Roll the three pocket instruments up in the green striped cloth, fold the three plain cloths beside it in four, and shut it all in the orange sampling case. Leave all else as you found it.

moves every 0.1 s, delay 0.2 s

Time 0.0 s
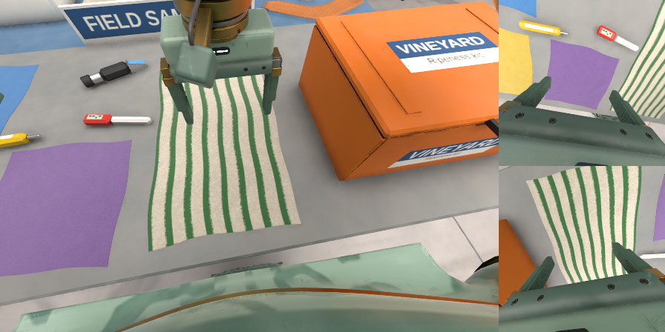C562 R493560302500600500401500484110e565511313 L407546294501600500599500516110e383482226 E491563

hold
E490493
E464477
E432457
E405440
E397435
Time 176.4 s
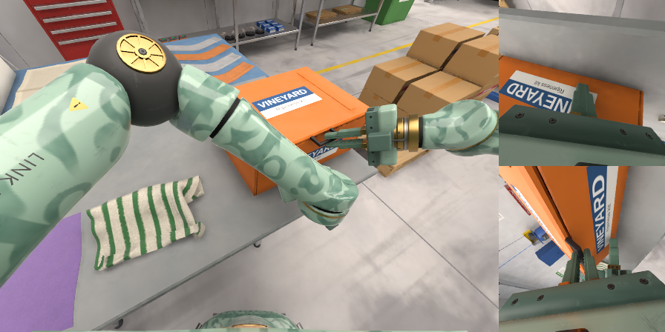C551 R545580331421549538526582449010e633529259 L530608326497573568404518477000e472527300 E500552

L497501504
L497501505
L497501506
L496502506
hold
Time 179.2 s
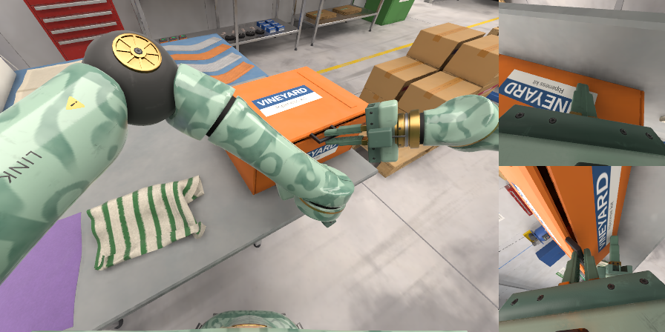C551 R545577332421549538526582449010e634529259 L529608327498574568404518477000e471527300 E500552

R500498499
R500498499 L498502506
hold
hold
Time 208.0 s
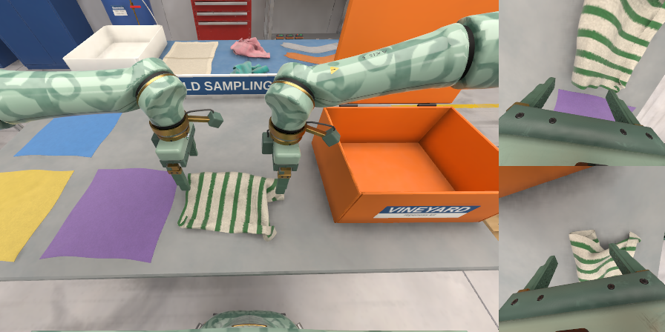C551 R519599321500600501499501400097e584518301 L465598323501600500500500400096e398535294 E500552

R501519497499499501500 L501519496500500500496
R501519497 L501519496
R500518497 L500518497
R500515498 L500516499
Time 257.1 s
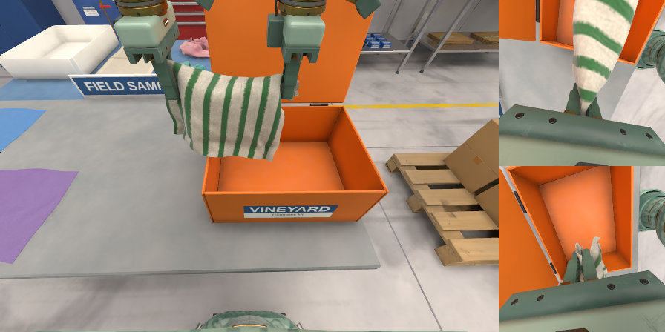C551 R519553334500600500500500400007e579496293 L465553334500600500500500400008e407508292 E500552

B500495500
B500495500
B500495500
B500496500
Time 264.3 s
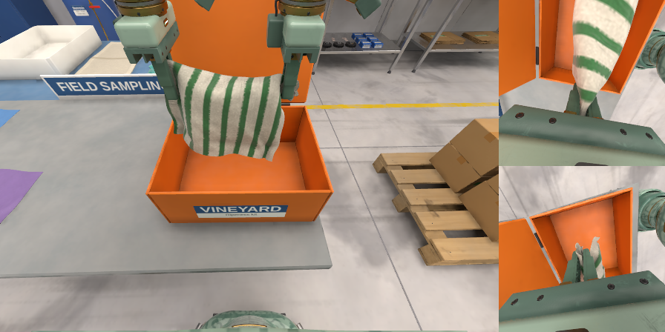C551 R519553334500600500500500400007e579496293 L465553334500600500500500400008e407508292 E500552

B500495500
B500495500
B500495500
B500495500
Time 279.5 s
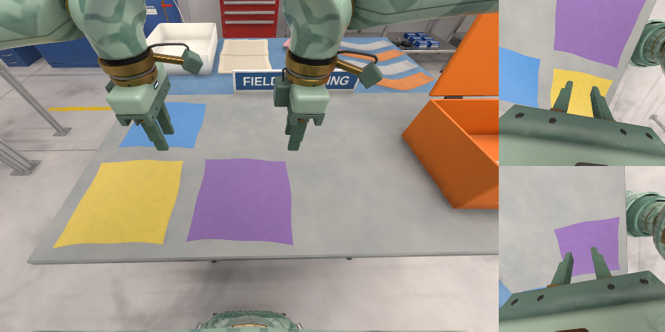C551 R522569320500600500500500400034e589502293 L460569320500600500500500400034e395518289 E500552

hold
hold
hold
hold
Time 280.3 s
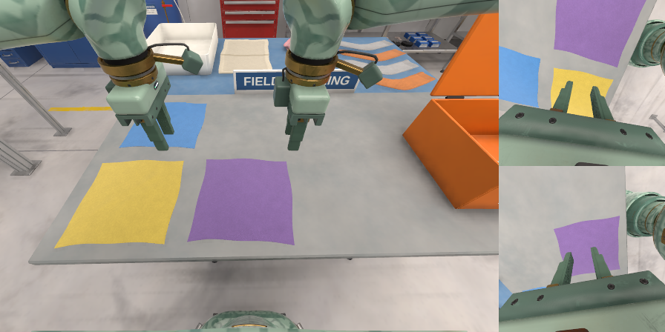C551 R522570319500600500502500400034e589502293 L460570319500600500497500400034e394518288 E500552

R500509489500487500500 L503509490500514500500
R500510489500485500500 L503510489500515500500
R500511488500484500500 L503511488500516500500
R500512487500484500500 L503512488500517500500
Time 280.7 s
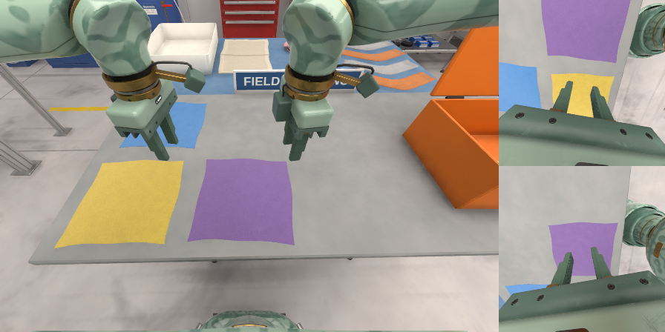C551 R522574315500600499521499402034e590504293 L461574315500600500478500403034e394520288 E500552

R499513487500483500497 L504512488500518500497
R499513486500482500500 L504513487500519500500
R500513486501481500500 L504514487500519500500
R500514486501482500500 L504514486500519500500
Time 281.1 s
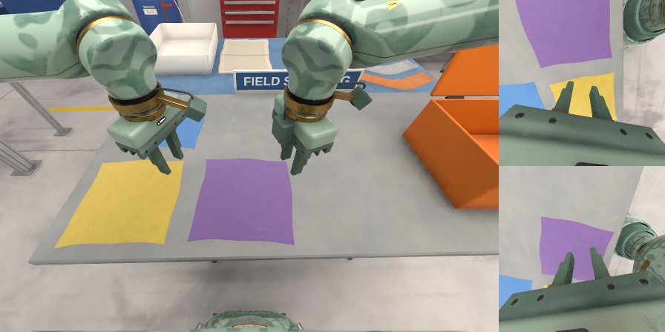C551 R522579310500600500545500411031e591506294 L463579310500600500453500412031e393522289 E500552

R500514485500482500500 L504514486500519500500
R500515485500482500500 L504514486500519500500
R499515486500482500500 L504515487500519500500
R499515486500482500500 L504515487500518500500
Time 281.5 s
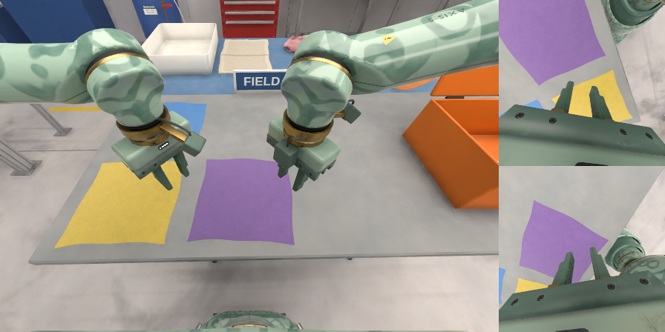C551 R522585304500600500565500424031e591508295 L464585305500600500433500426031e394524289 E500552

R500514487500483500500 L504514487500517500500
R500515487500483500500 L504516487500517500500
R500517486500483500497 L504518486500517500497
R500519485500483500500 L504518486500518500500
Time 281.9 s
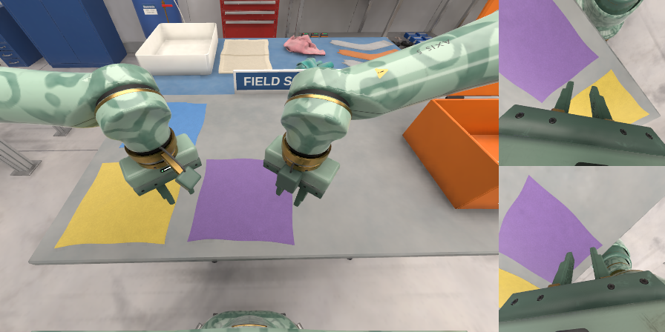C551 R522592298500600500584500446031e590511297 L466592299500600500414500449031e395527291 E500552

R500520485500482500500e493506505 L504519485500518500500
R500521485500482500500e492506505 L505520486500518500500e503505504
R501520486500482500500 L505520486500517500500e507506506
R501519486500483500500 L505519486500516500500e507508506
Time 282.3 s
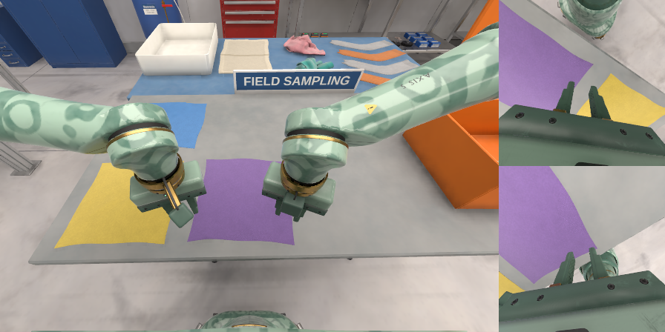C551 R522601292500600500595500470028e587515299 L468601293500600500404500474028e397531293 E500552

R501519487500485500500 L504519487500515500500e507509506
R500515489500487500500 L503515490500514500500
R500513490500489500500 L502513490500512500500
R500507494500493500500 L502507494
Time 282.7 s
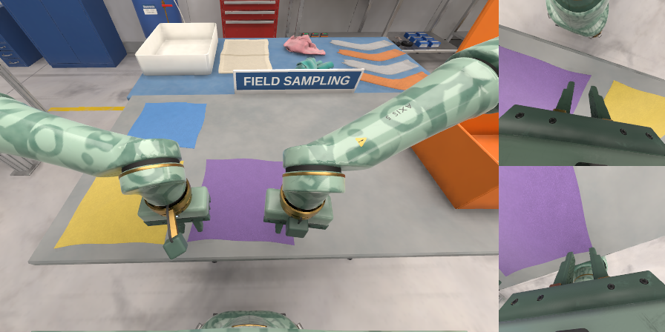C551 R522608287500600500599500490028e585517300 L469608288500600500400500494028e399533294 E500552

L501502498
L500500500500500500500
hold
hold
hold
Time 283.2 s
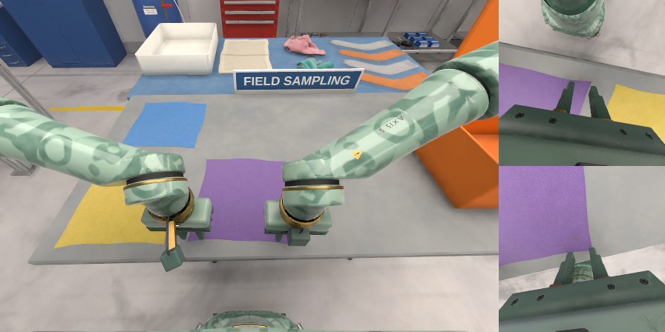C551 R522610285500600500600500498028e583519301 L470610287500600500400500502028e401534296 E500552

hold
R500500500
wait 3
R500502500 L500503499
R500506499 L500506499
R501509499 L500508499
R501509499 L500509499
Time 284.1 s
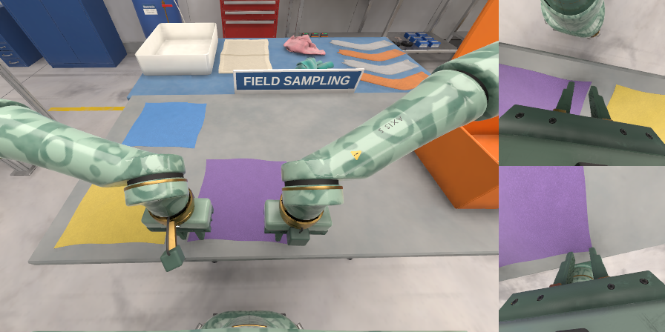C551 R522612285500600500600500498028e583520302 L470612286500600500400500502028e401535296 E500552

R501508499 L500508499
R500507498 L500507500
hold
R500501499 L500501499
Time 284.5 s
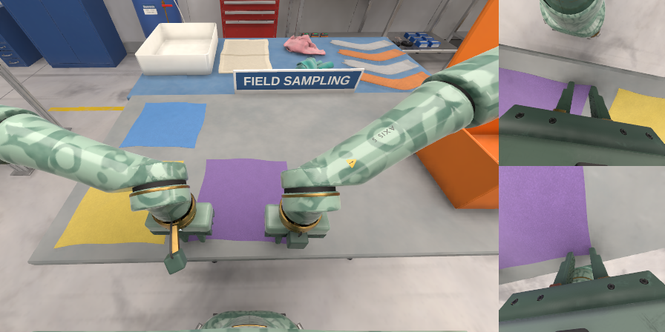C551 R523615285500600500600500498028e582523302 L470615286500600500400500502028e402538296 E500552

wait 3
R500500500 L500501500
R500501500 L500502500
R500502500 L500502499
R500502499 L500502499
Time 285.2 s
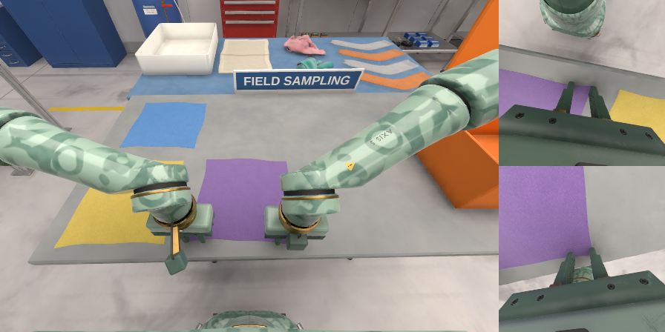C551 R523616285500600500600500498028e582523303 L470616286500600500400500502028e402538296 E500552

R501502499 L500502500
R500503500500500500494 L500502500501500500495
L501502500
R499502500500500500492 L502502500500500500494
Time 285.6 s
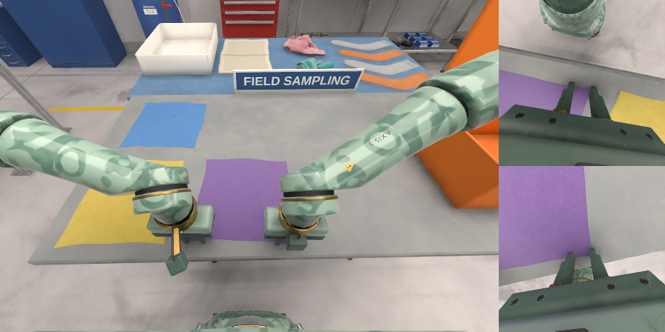C551 R523616285500600500600500498028e582524303 L470617286500600500400500502028e402539296 E500552

R498502500 L503502500
R497502500500500500495 L503502500500500500495
R497502500 L503502500
R497502500500500500496 L503502500500500499495
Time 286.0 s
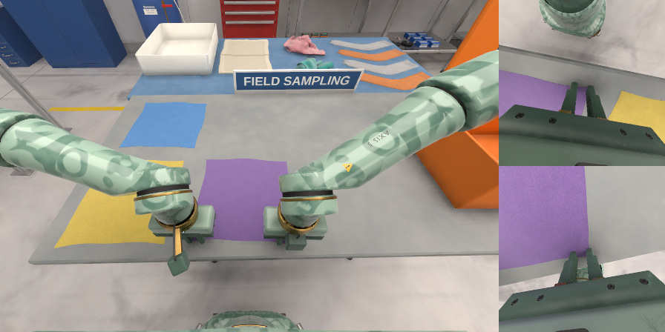C551 R522616285500600500600500498014e581524303 L471617286500600500400500502014e403539297 E500552

hold
R497502500500500500496 L502502500499500500497
R497502500 L503501499
R497501500500500500495 L503502499500500500500
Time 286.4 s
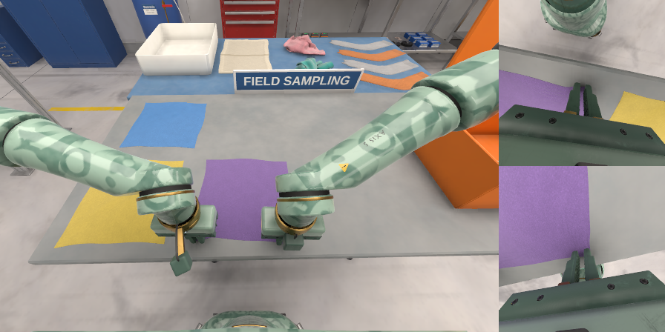C551 R521616285500600500600500498004e580524303 L472617286500600500400500502002e404539297 E500552

L503502500
R498502500
R498502500
L501502499
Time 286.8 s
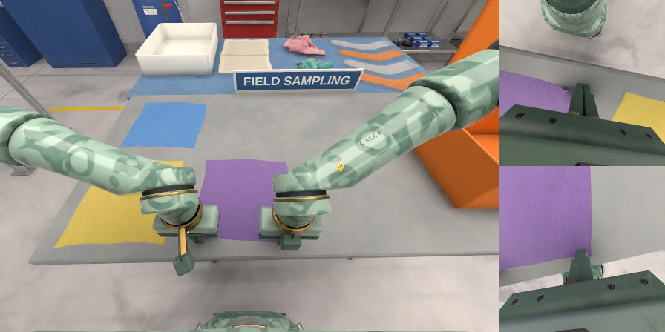C551 R520616285501600500600499498000e579524304 L473617286500600500400500502001e405539298 E500552

hold
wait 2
R500500499
R500499499500500501510
R500497500499500501507
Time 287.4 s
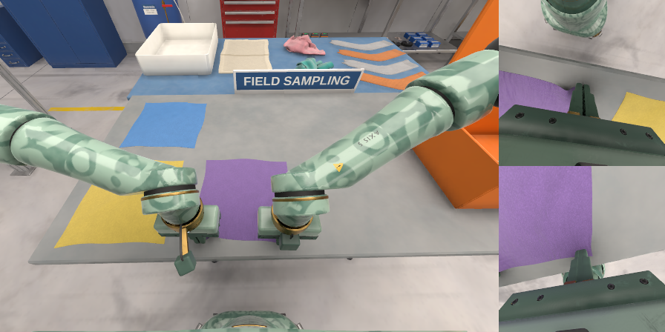C551 R520616285500600500600500498000e579524304 L473617286500600500400500502001e405539298 E500552

R500496500499500501529
R498497500
R497498501500500500526
R497500501
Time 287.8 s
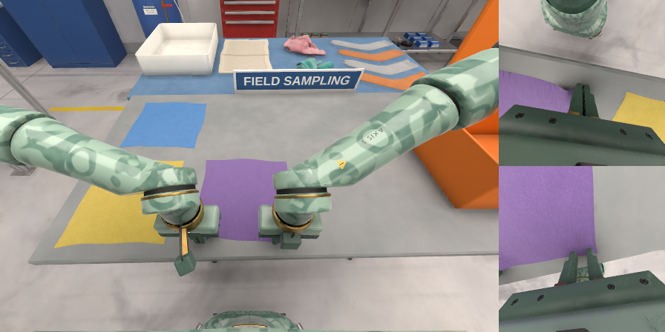C551 R520615285499600499600501498030e580524303 L473617286500600500400500502001e405539298 E500552

R498501501
R499502500
R499502500
hold
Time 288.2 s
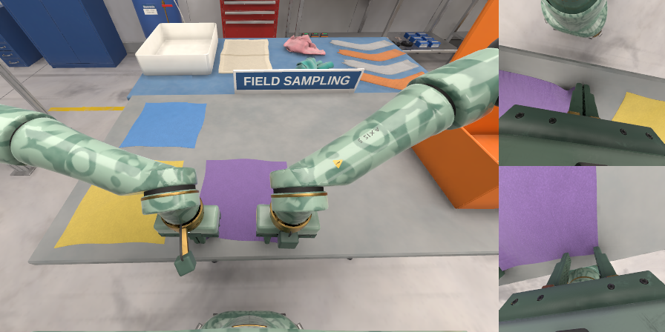C551 R518615285499600499600501498044e579524304 L473617286500600500400500502001e405539298 E500552

hold
R500500500
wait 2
R500501500
R500502500
R500503500
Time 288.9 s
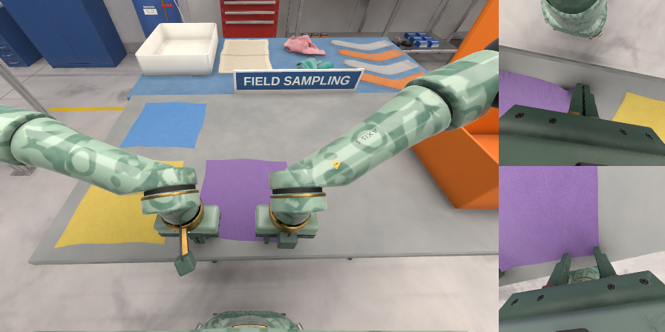C551 R518616285499600499600501498044e579525304 L473617286500600500400500502001e405539298 E500552

hold
hold
R500503500500499500493
hold
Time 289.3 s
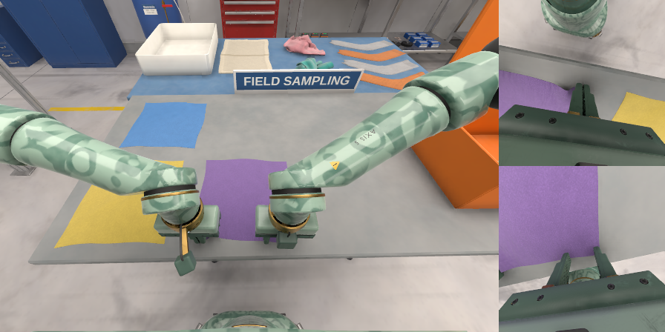C551 R518616286500600500600500498044e578525304 L473617286500600500400500502001e405539298 E500552

R500502500
hold
R501502499500500501495
hold
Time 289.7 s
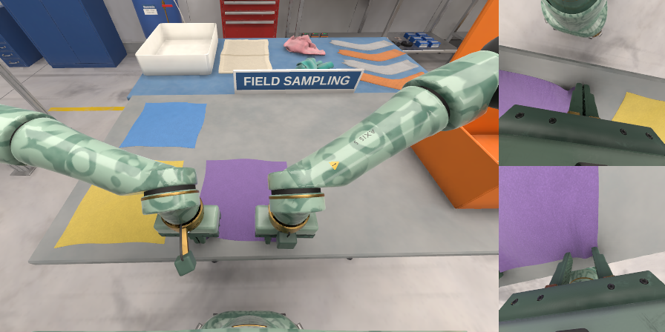C551 R518616286500600500600500499037e578525304 L473617286500600500400500502001e405539298 E500552

R500502499500500500494
hold
R500503500500500500494
hold
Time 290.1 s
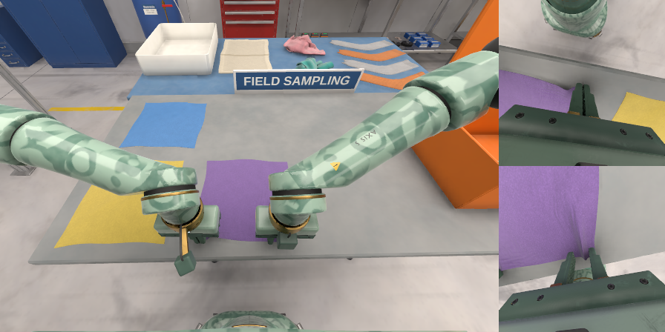C551 R518616285500600500600500499027e578525304 L473617286500600500400500502001e405539298 E500552

R500502500500500500494
hold
R500502500499501500495
hold
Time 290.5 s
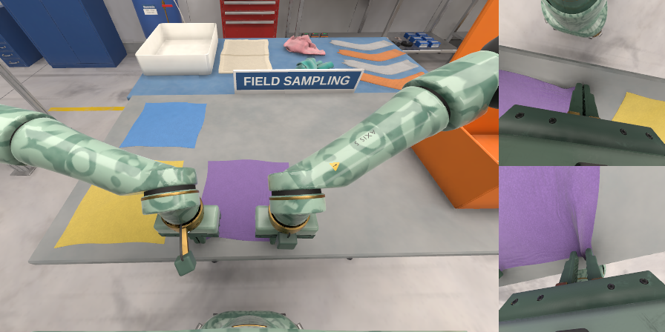C551 R518616286500600500600500499015e578525304 L473617286500600500400500502001e405539298 E500552

R501502500500500501496
hold
R500503499500500500495
hold
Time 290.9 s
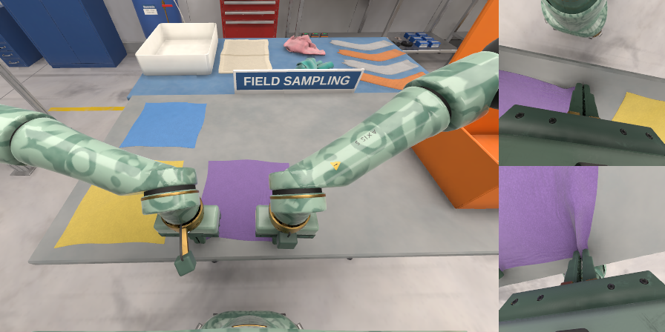C551 R518616286499600500600501498004e579525304 L473617286500600500400500502001e405539298 E500552

R500502499
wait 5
R500501500500500501500 L500499500
R500500500500500502500 L500497500500500500505
R501499499500500503500 L501496500
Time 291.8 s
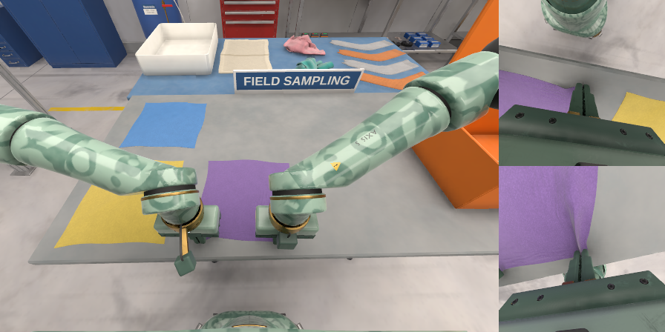C551 R518616285499600500600501498002e579525304 L473617286500600500400500502001e405539298 E500552

R501498499500500504500 L501495500500500500515
R500497499500500505500 L502497500
R500498500500500506500 L503499500500500500517
R500499500500500508500 L505500500
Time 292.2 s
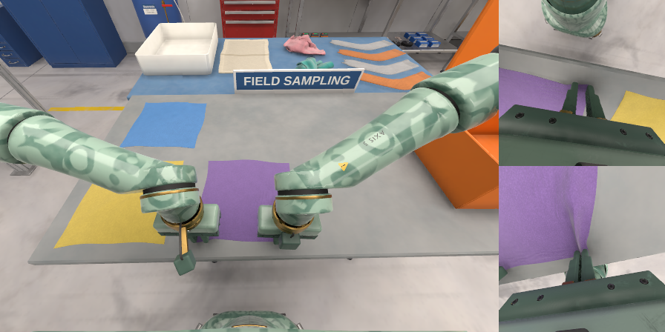C551 R518616285494600500600506498002e583525303 L473615286500600500400500502018e405538298 E500552

R500499500500500509500 L506499500500500500509
R500499499500500509500 L505500500
R499499499500500508500 L503501500
R500499499500500506500 L501502500
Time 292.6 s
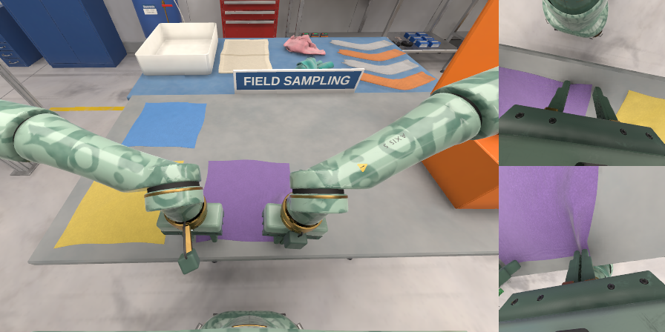C551 R518615285483599500599517498002e591528300 L475615287500600500400500502044e407539299 E500552

R500500500501500505500 L501503500
hold
R500500500500500501500
hold
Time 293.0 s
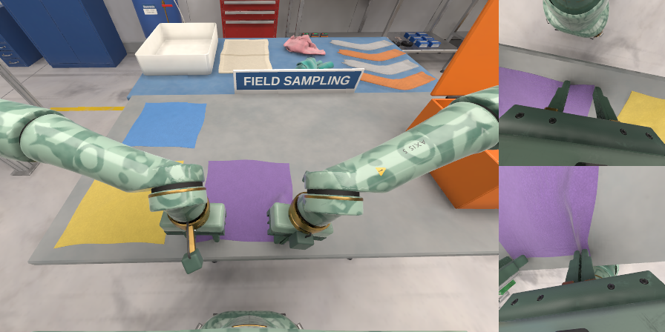C551 R518615285474597500597526498002e596530298 L476616287500600500400500502044e408539299 E500552

hold
L502499499
L504499499
L504499500
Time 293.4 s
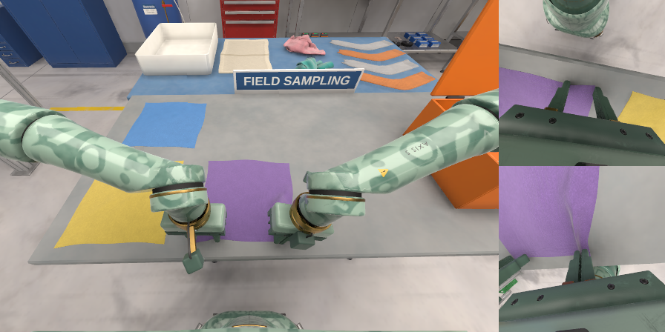C551 R518615285474597500597526498002e596530298 L476616287500600500400500502044e408539299 E500552

hold
hold
hold
L500500499
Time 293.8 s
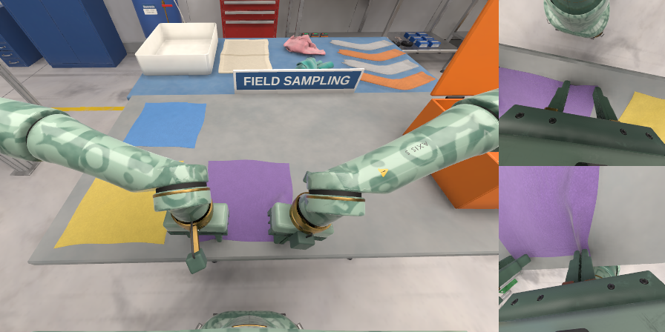C551 R518615285474597500597526498002e596530298 L477616287500600500400500502044e409539300 E500552

L500502499
L500503499
L500503500
L500502500
L500503500
L500503500500500500493
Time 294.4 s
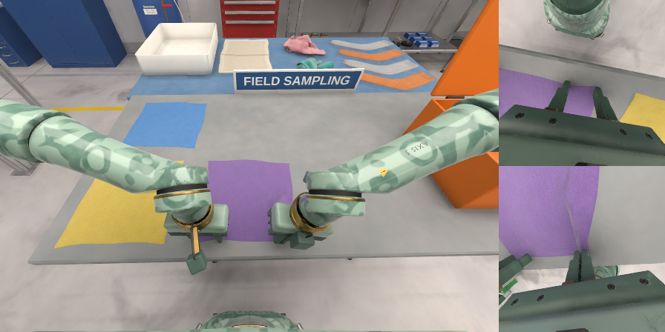C551 R518615285474597500597526498002e596530298 L477617287500600500400500502044e409540300 E500552

L501503500
L502502500500500499490
L502502500
L502502500500500499493
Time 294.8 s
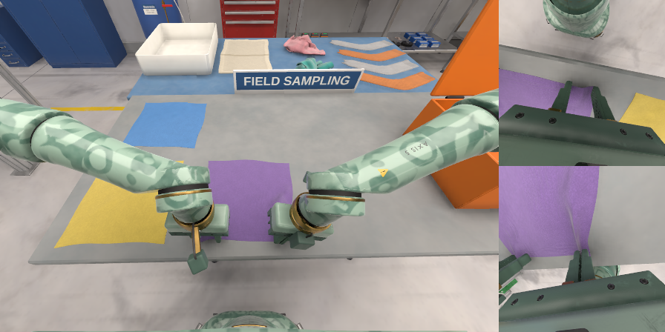C551 R518615285474597500597526498002e596530298 L478617287500600500400500502033e410540300 E500552

L502502500
L502503500500500500495
L503502500
L503502500500500499494
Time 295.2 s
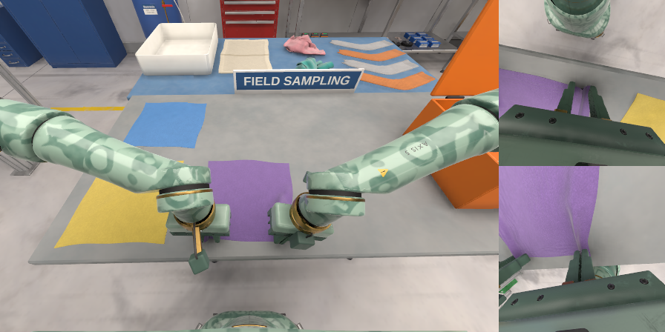C551 R518615285474597500597526498002e596530298 L478617287500600500400500502021e410540300 E500552

L503502500
L502502499500500500494
L502503500
L502502500500500500497
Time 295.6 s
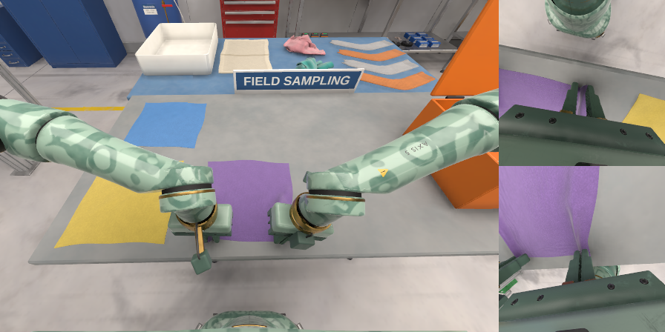C551 R518615285474597500597526498002e596530298 L479617287500600500400500502010e411540301 E500552

L503502500
hold
L503502500
hold
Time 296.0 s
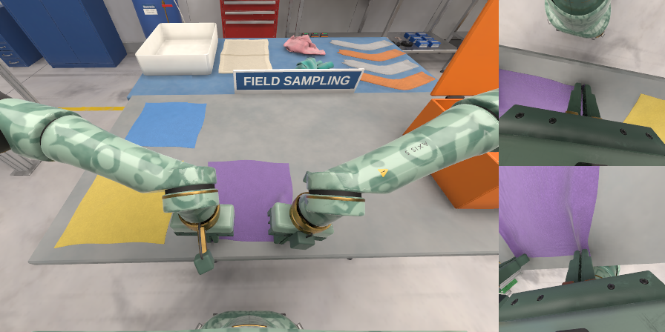C551 R518615285474597500597526498002e596530298 L480617287500600500400500502005e412541301 E500552

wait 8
L500500500
hold
L500500500500500500495
hold
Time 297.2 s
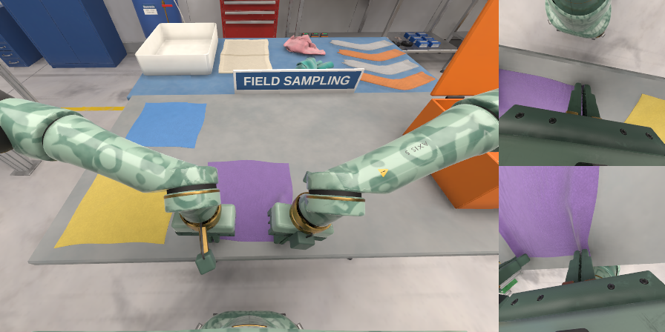C551 R518615285474597500597526498002e596530298 L481617287500600500400500502005e413541301 E500552

hold
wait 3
L500500499500500500510
L500501499500500500506
L500502499500500499494
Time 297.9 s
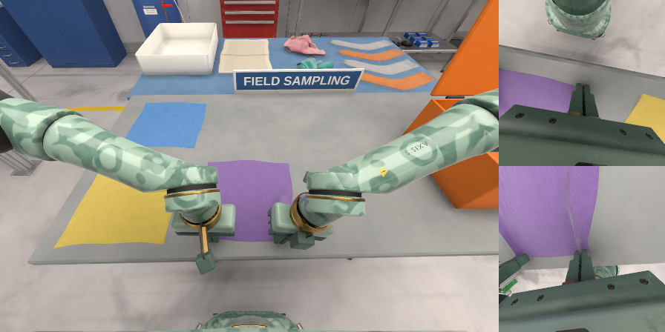C551 R518615285474597500597526498002e596530298 L481617287500600500400500502011e413541301 E500552

hold
hold
hold
hold
